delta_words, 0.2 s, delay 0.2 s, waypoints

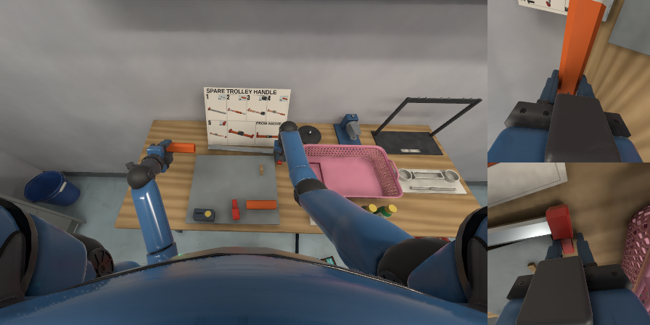R 195 823 516, 3 100 -1, 99 -3 -11, 31. L -306 614 437, 0 51 86, -4 86 -51, 38. Base. Head 1 59. Camera 847, 0 86 51, 100 0 0

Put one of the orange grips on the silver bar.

R right 2 down 10 near 2 tipaway 0 close 1 L up 1 away 1 tipaway 0 close 10 B500500500 E499500
